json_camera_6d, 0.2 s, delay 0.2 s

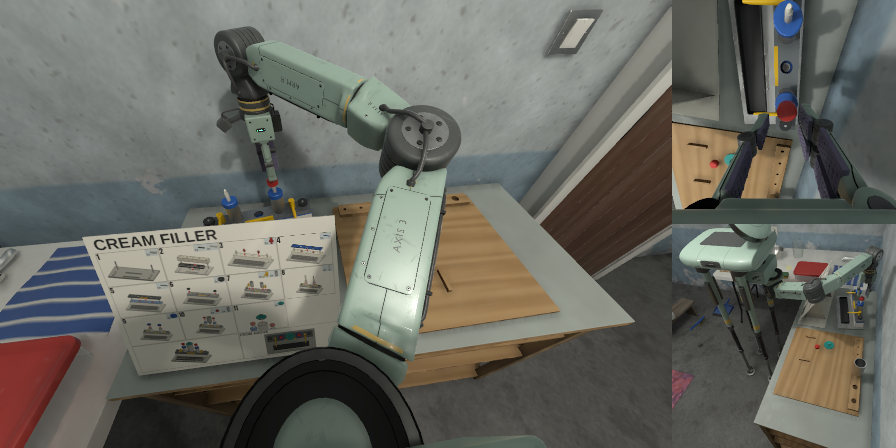R -169 -142 599, 0 69 73, -31 -69 65, 38. Base. Head -7 47. Camera 1341, 0 -68 -73
{"arm": {"position": [-0.169, -0.142, 0.599], "rotation": [-0.952, 0.223, -0.208, -0.305, -0.693, 0.653], "gripper": 0.038}, "base": [0.000, 0.000, 0.000], "head": [-0.126, 0.820]}

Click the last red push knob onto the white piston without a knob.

{"arm": {"position": [-0.141, -0.138, 0.583], "rotation": [-0.970, 0.178, -0.164, -0.242, -0.711, 0.661], "gripper": 0.042}, "base": [0.000, 0.000, 0.000], "head": [-0.124, 0.820]}
